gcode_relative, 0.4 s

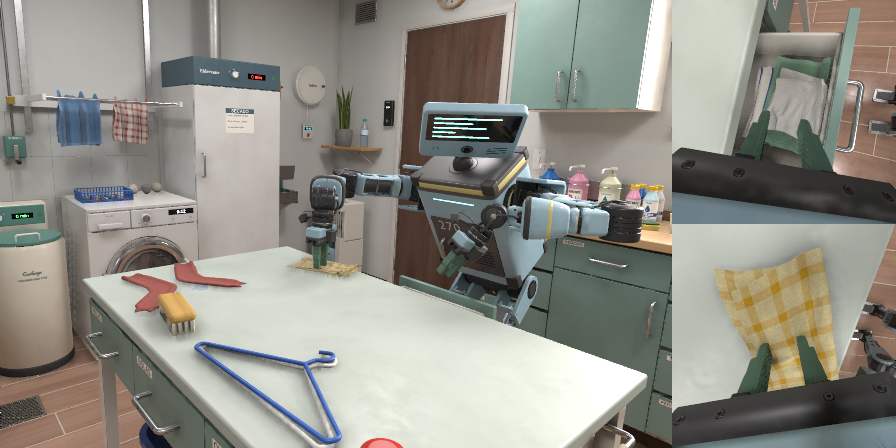R 649 -145 876, 2 -1 -100, -94 -35 -1, 32. L 462 199 904, 33 -46 -82, -93 0 -37, 35. Base. Camera 1575 1003 1300, -64 -74 -20, -76 65 3

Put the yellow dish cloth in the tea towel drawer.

T1 G91 G1 X-9.9 Y9.9 Z0.9 A1.9 B1.3 C-8.3 S32.0
